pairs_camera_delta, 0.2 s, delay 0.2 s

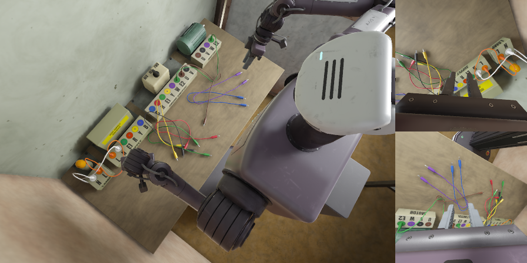R 208 -294 976, -28 49 82, -12 83 -54, 30. L -226 117 878, -21 13 97, -97 12 -23, 24. Base. Camera 1939, 5 -25 -97

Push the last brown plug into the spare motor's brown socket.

R: position x=+1 y=-1 z=+1 rotation rx=-0.1 ry=+0.0 rz=+0.1 | L: position x=+0 y=-1 z=+0 rotation rx=+0.0 ry=+0.0 rz=+0.1 | base forward=+0 left=+106 turn_left=+0.0
